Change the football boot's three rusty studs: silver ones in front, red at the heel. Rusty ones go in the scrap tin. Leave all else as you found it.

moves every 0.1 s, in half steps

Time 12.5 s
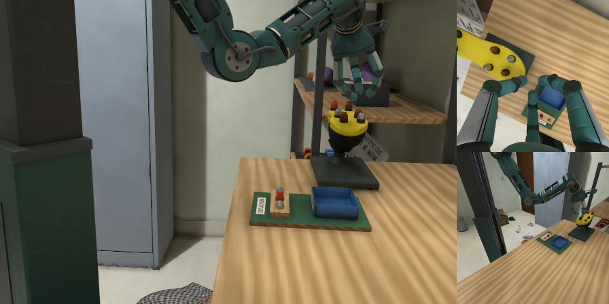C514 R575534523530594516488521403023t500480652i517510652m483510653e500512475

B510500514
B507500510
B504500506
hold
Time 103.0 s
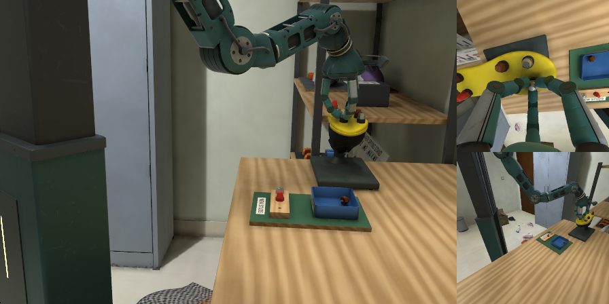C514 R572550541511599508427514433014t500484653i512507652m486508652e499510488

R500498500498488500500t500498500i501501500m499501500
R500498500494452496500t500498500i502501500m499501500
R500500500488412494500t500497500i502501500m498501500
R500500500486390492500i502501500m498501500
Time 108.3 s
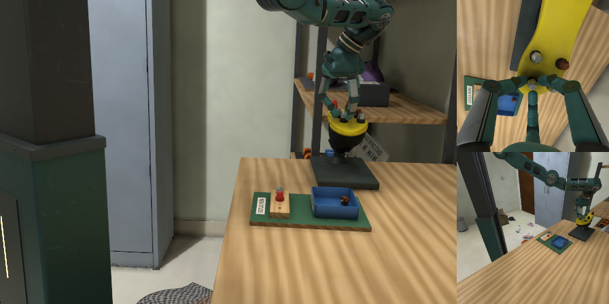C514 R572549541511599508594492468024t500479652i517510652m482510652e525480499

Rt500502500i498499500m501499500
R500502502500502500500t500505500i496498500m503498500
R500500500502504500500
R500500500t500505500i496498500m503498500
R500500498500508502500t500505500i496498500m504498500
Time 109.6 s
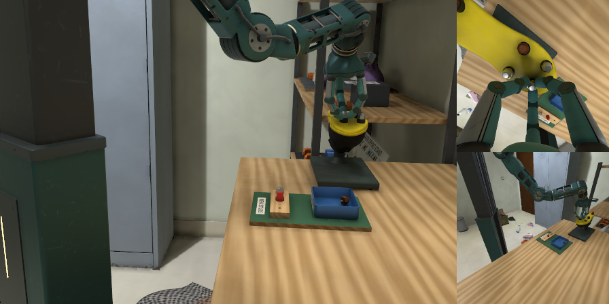C514 R572550541511599507492508401011t500485653i511507652m488507651e507505488

R500500500514616508500i488492493
R500500502514610508500
R500500502510574504500
hold
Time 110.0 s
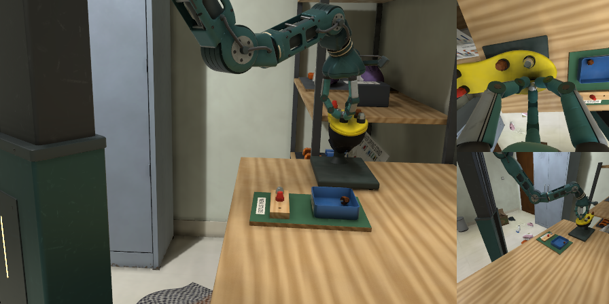C514 R572550541511599508429514431011t500485653i511506652m488507652e499510488

R502498502502506500500
Ri489492493m511492493
R502498502500500500500t500510495i491493495m509493495
Rt500504498i496497498m504497498
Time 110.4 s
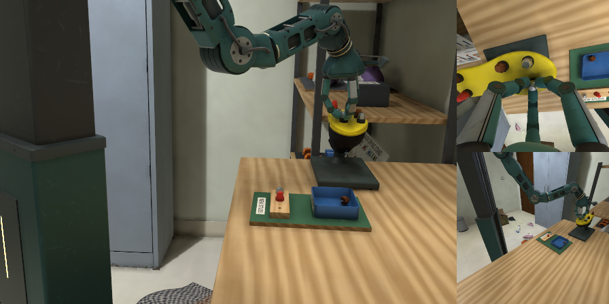C514 R572550541511599508427514433012t500485653i511506652m487507652e499510488

R500498500500498500500t500499500i501500500m499500500
R500498500500496500500t500499500
R502500500498490500500t500498500i501501500m499501500
R500500500494456498500t500498500i502501500m498501500
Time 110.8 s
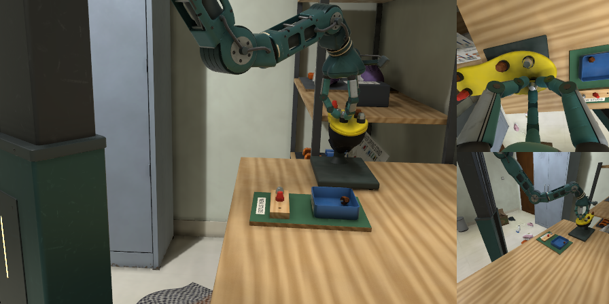C514 R572550541511599508429514431015t500483653i513508652m486508652e499510488

R500500500490416494500t500496500i503502500m497502500
R500500500488390492500
R502500500488384492500i503502500m499501500
R502500500488384490500
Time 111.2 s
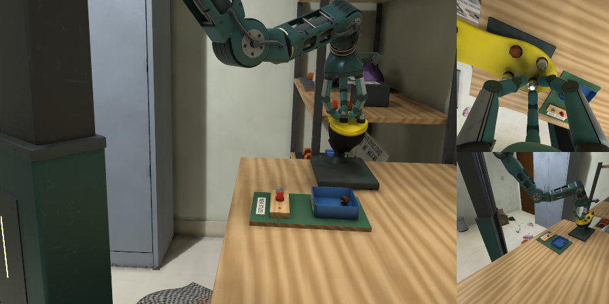C514 R572550541511599507488509401022t500480653i516509652m483510652e507506488

R502500500488384490500t500500499
R500500500488384492500
R500498500488386492500
R500498500486386492500
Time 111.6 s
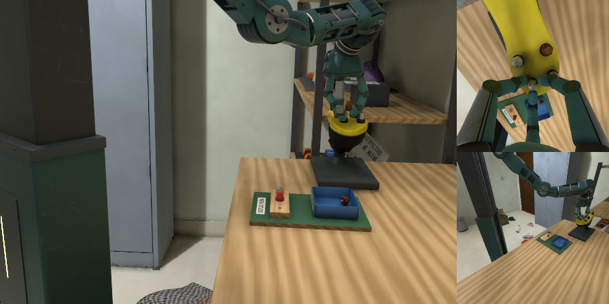C514 R572550541512599508564499423023t500480652i517510652m483510652e518494492

R502500502486392492500
R500498502492424494500
hold
hold
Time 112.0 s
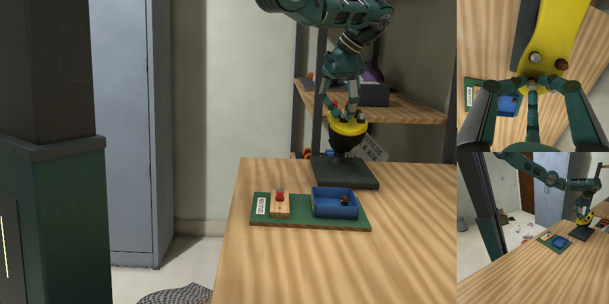C514 R572550541512599508594492467023t500480652i517510652m483510652e525481498

hold
Rt500504500i496498500m504498500
R500502500498502502500
R500502500500504502500t500504500i496497500m504498500
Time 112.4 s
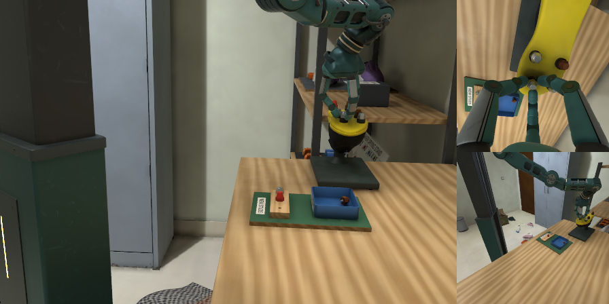C514 R572550541511599508594492467018t500482652i515509653m485508652e525480499

R500502500502510500500t500504500i495497500m504497500
R500502500506548502500t500499500m504498500
R500500500508588506500t500502499i497498498m503499498
R500502498512612510500t500506497i493496495m508496495
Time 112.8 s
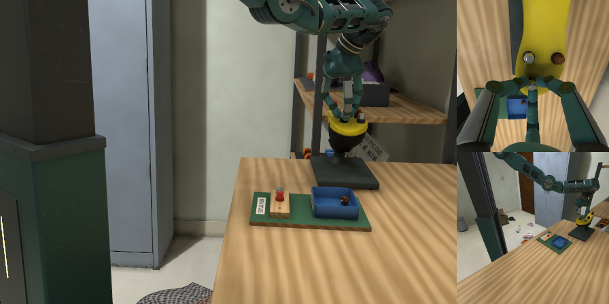C514 R572550541512599507579495439015t500482653i513507653m487507653e521489495

R498502500514616510500t500511495i488493492m512493492
R498500500514616508500t500512494i487492492m513492492
R498500500514614508500t500511495i488493493
R498500500514614508500m512493493
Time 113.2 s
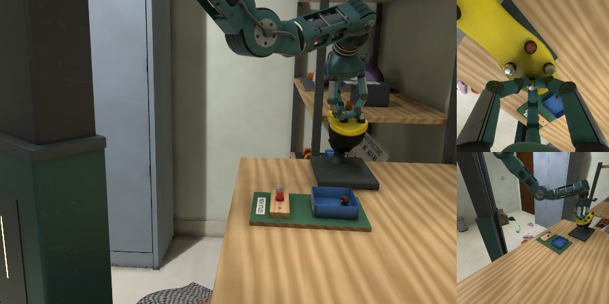C514 R572550541511599507510506401012t500484652i511507651m488507651e510503488

R498500502514614508500i489493494
R500500502514616508500i489493494m511493494
R500500502514608506500
R502498502510570504500
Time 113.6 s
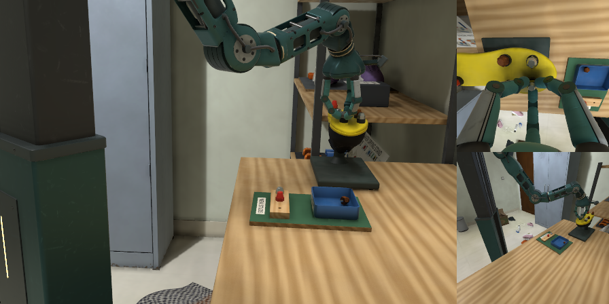C514 R571550541511599508436513424012t500484652i511506651m488507652e500510488

R502500502504528500500
R502500502500506500500i490493494m512492493
Ri490493494m512492493
Ri490493494m512492493
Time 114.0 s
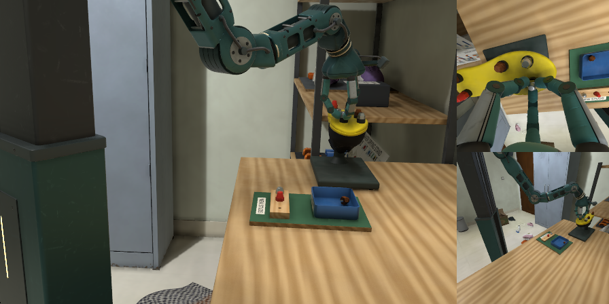C514 R571550541511599508426514434012t500484652i511506651m488507652e499510488

Rt500508496i492495496m509494495
R502498502500498500500t500503499i497498499m503498499
R502498502500496500500t500499500i501500500m499500500
Rt500499500m499501500
R502500500498488500500t500498500i501501500m499501500
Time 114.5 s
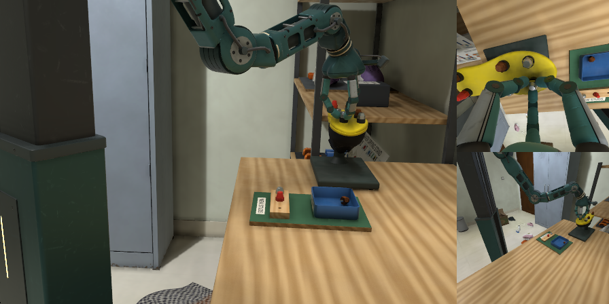C514 R572550541512599508428514432015t500483652i513507652m486508652e499510488

R500500500494452498500t500497500i502501500m499501500
R500500500490412494500i502501499m499501499
R500500498488390492500
R502500498488384492500i501501500m498501500
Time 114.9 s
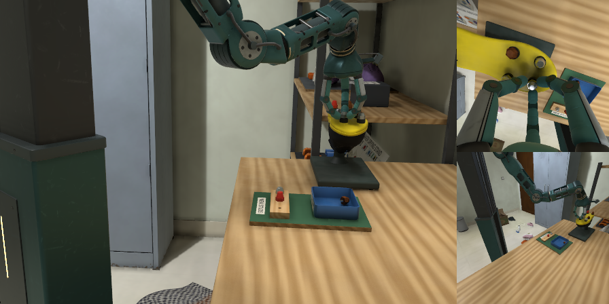C514 R572550541511599507480510403019t500480652i515508651m485509652e504508487

R502500500488384492500
R502500502488384490500i502501501
R500500502488384490500
R500498500486384492500m499501500
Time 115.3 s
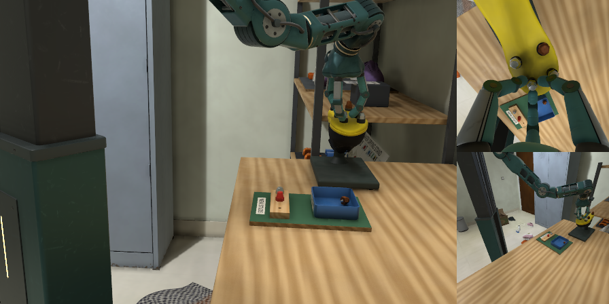C514 R572550541512599508558500419021t500480652i516509652m484509652e515498491

R500498500486388492500
R500498502488394492500i501501500
R498500502492430496500
R498498500496468500500
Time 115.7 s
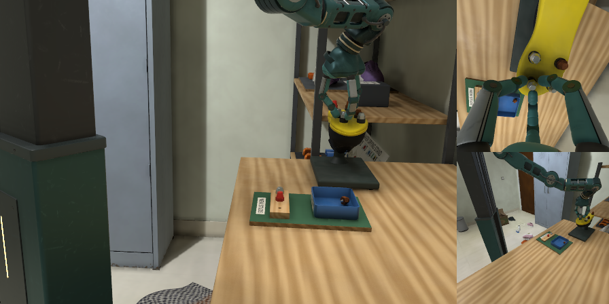C514 R572550541511599508594492467023t500480652i517510652m483510652e525481498

hold
R500500500500500500500
hold
Rt500502500i499499500m501499500
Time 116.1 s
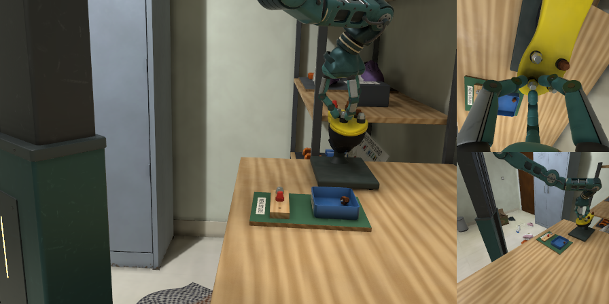C514 R572550541511599508594492468023t500480652i517510652m483510652e525480499

R500500500500502500500t500505500i497498500m504498500
R500502500500504500500
Rt500505500i497498500m504498500
R500500498502508500500t500500499i496498500m504498500
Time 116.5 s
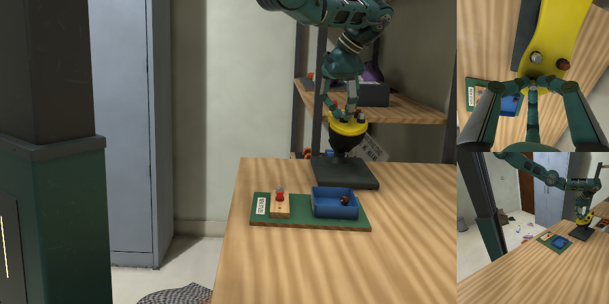C514 R571550541511599508594492466015t500485653i514508652m486508652e525480499

R502500498506544502500m504498500
R502502498510584506500t500502499i499499499m501499499
R500502500512610508500t500508498i495497497m505497497
R500500500514616508500t500512496i491494494m509494494
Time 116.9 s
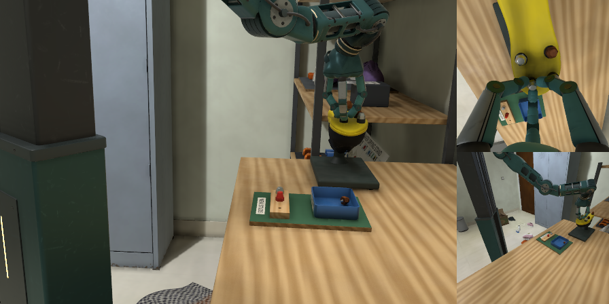C514 R572550541511599507559499419014t500484653i513508652m488507652e519493493

R500500500514616508500t500514494i488492493m512492493
R500500500514616508500
R500500500514616508500i489493494
R500502500514616508500t500512494i490494494m511493494
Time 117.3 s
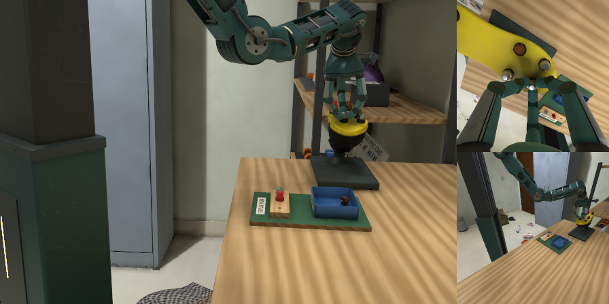C514 R572550541511599507481509402011t500485653i512507651m488507651e507506488

R500502500514614508500i490493494m511493494
R500500500514610508500
R502500500510574504500i491494495m511493494
R502500500504532500500i491493495m510492494
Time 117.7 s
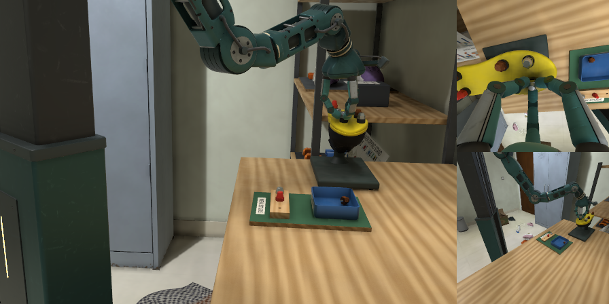C514 R571550541511599508427514433011t500485653i512507651m488507652e499510488

Rt500513494i491493495m510492494
Ri491493495m510492494
Rt500511495i493494496m508493495
Rt500504498i497498498m503497498
R502500500500498500500t500499500i501500500m499500500
R502498500500496500500t500498500
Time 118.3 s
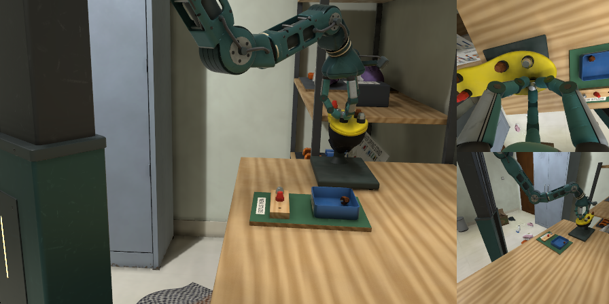C514 R572550541512599508427514433013t500484653i512507651m487507652e499510488

R502498500500490500500t500498500i502501500m499501500
R500500500494456498500t500498500i502501500m499501500
R500500500490416494500t500497500i503502500m498501500
R500500500488392492500i501501500m498501499
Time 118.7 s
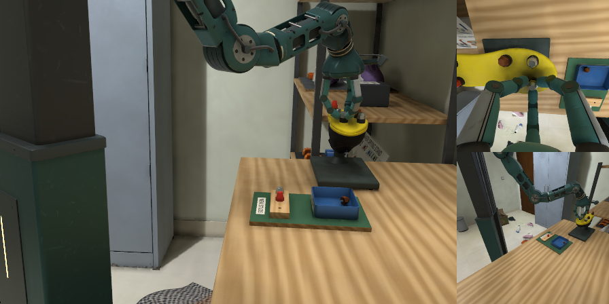C514 R572550541511599507450512414018t500481653i514508651m485509652e502509488

R502500498488384492500
R502500500488384492500i501500500m499501500
R502498500488384490500i501501501
R500498502488384490500t500500499i502501501
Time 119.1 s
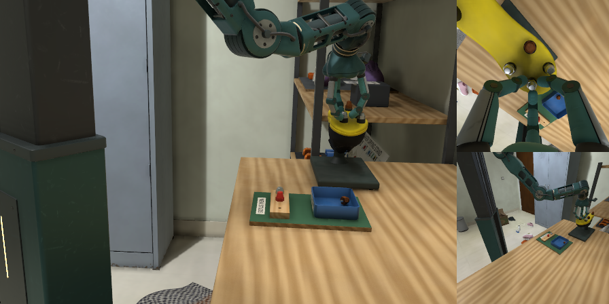C514 R572550541512599508529504404021t500480653i516509651m483510652e512501489

R500500502486384492500m499500501
R500500500486386492500
R500500500488392492500
R500500500492424496500
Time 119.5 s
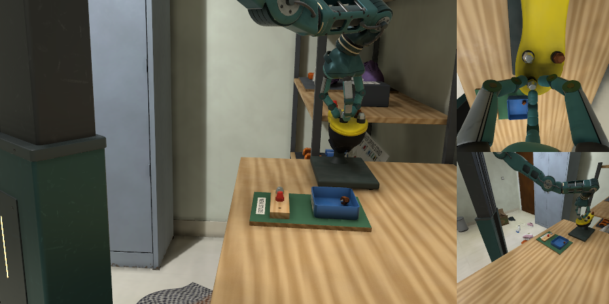C514 R572550541512599508588493453023t500480652i517510652m483510653e523485496

R498498502496466498500
R498500500
hold
hold
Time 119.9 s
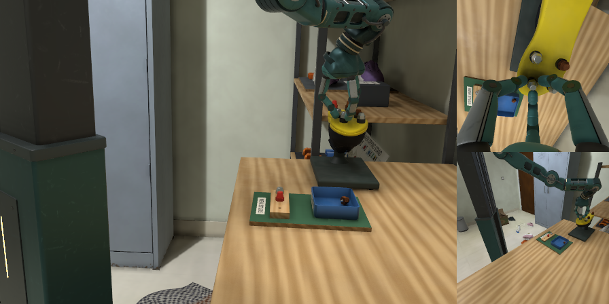C514 R572550541512599508594492468023t500480652i517510652m483510653e525481499

hold
Rt500504500i497498500m504498500
R500500500500502500500m505497500
R500500500500504500500t500504500i496498500
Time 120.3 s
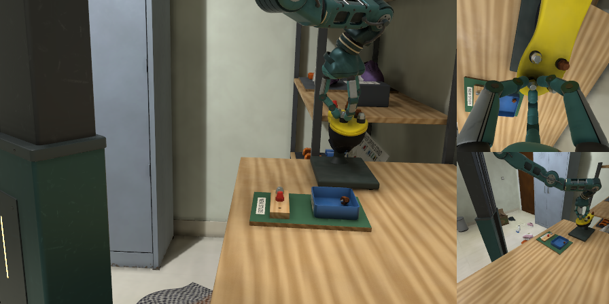C514 R572550541512599508594492467017t500483652i515508652m486508653e525481498

R500502500502512502500t500505500i496498500m505497499
R502502500506546504500t500499500i496498500m505497500
R502502498510584506500t500502499i497499499m504498498
R500502498512606508500t500506497i493496496m509495495
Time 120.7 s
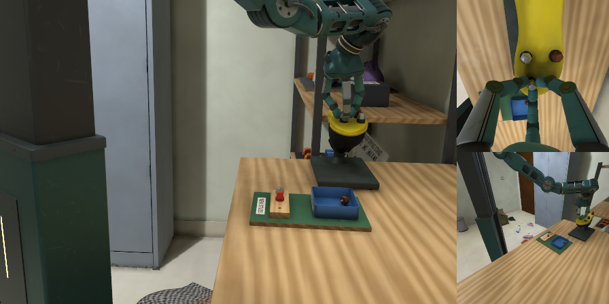C514 R572550541512599508574497433014t500483653i513508653m488507653e521489495

R500502500514614510500t500512495i489493493m512493492
R500500502514616508500t500513494i488493492m512493492
R500500500514616508500t500512494i489493493m512493493
R500500500514616508500
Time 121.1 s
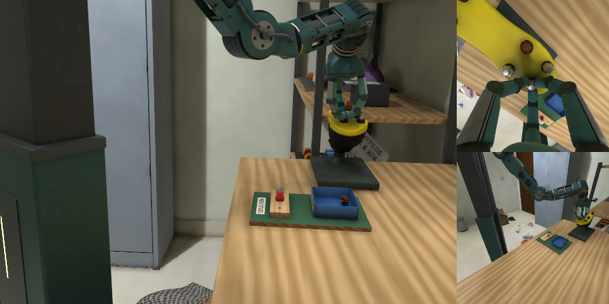C514 R572550541511599507502507400011t500483653i511506651m489506651e510503488

R500500502514614508500i491494494m511493494
R500502504514616508500i491494495m510493494
R502500504514610506500
R504500504510574504500i492494495m510492494
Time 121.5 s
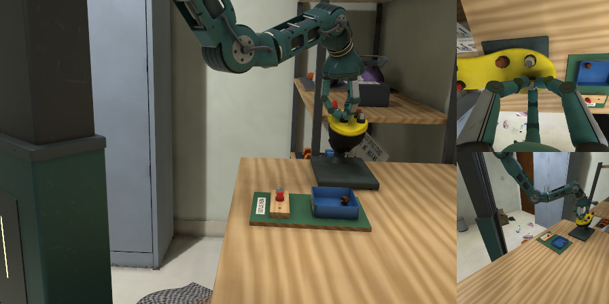C514 R571550541511599508431513428011t500484653i511506651m489506651e500510488

R504500502504532500500i492494495m510492494
Ri492493495m510492494
Ri492493495m510492494
R504500502500500500500t500510495i493494496m508493496
Rt500504499i497498499m503497499
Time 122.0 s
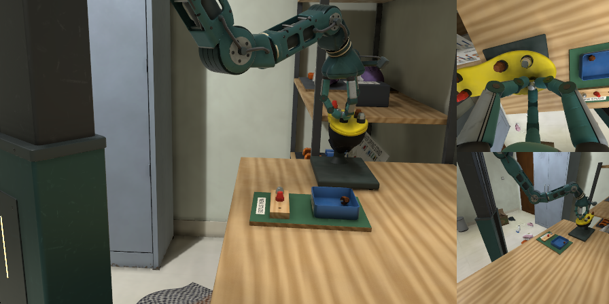C514 R571550541511599508426514434012t500484653i511506651m489507651e499510488

R504500502500498500500t500499500i501500500m499500500
R504500502498496500500
R504500502498490500500t500498499i501501499m499501499
R502500500494456498500t500497500i502501500m499501499
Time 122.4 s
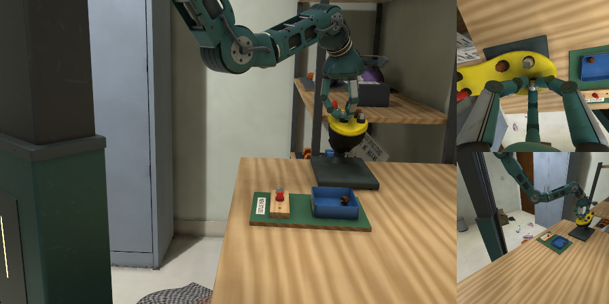C514 R572550541511599508430513430016t500482652i513508651m486508652e499510488

R500500498490414494500
R500498498488390492500
R500500500488384492500
R502500500488382492500
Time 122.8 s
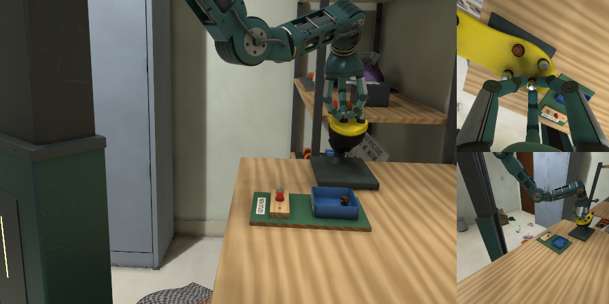C514 R572550541512599507498508400019t500480653i514508651m485509651e506506488

R500500500488382492500
R500498500488384492500i502501501m499501501
R500498502486386492500m498501501
R500500502486388492500i503501501
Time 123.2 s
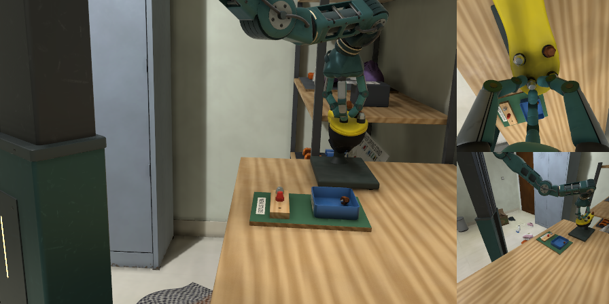C514 R572550541512599507571497430021t500480653i515509652m484509652e518494492

R500500502488394492500
R498500500492424496500m499501500
R498500500496464498500
hold
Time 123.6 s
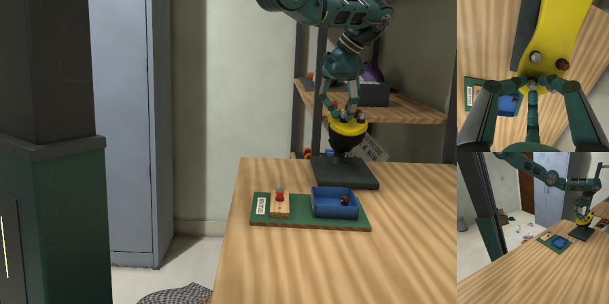C514 R572550541511599508594492468023t500480653i517510652m483510652e525480499

hold
R500500500500502500500t500502500i499499500
R500500500500504500500t500506500i496498500m504498500
hold
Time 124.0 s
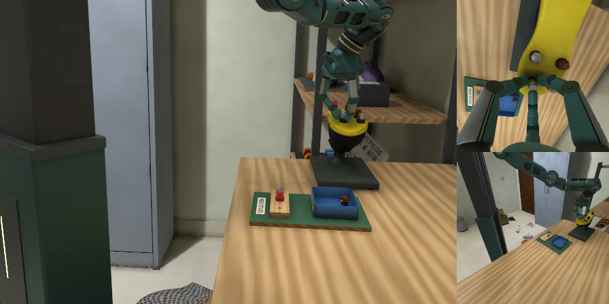C514 R572550541512599508594492466018t500483653i515509653m484509652e525481499

R500502500502510502500t500506500i496497500
R502500500506546504500t500500499i495497500m504498500
R502502498510584506500i499500500m504498500
R500502498512608508500t500503499i498499499m501500500
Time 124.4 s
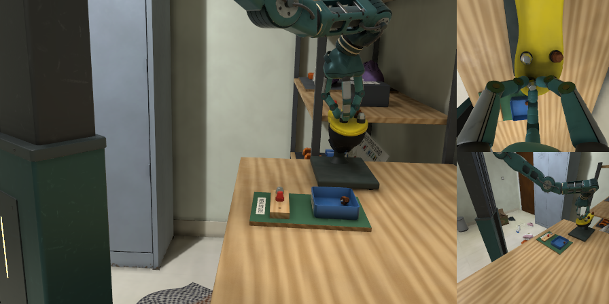C514 R572550541511599508574497433015t500483653i513508653m487507653e521488495

R500502498514614508500t500509497i494496496m504497497
R500500500514616508500t500514495i488493493m509495494
R500500500514616508500t500515493i486491491m512492492
R500500500514616508500i487492492
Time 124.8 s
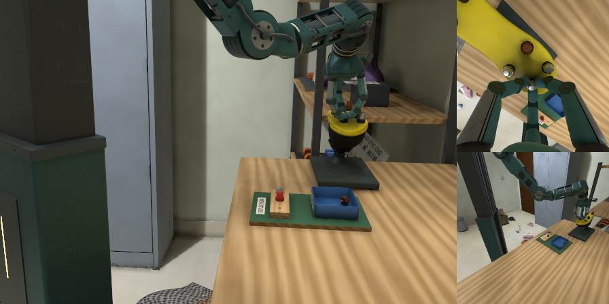C514 R572550541511599507502507400011t500484653i511506652m488507651e510503488

R500500500514614508500i488492493m511493494
R500500500514616508500i489492493m510493494
R500500502514610508500i489492494m510493495
R502500502510574504500
